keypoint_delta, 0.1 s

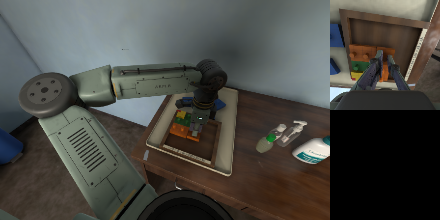R 118 455 322, 0 100 -1, -27 0 -96, 11. Base. Camera 516, 0 73 69, 100 0 0

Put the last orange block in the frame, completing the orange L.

R499506502498500496501500505 B500500500
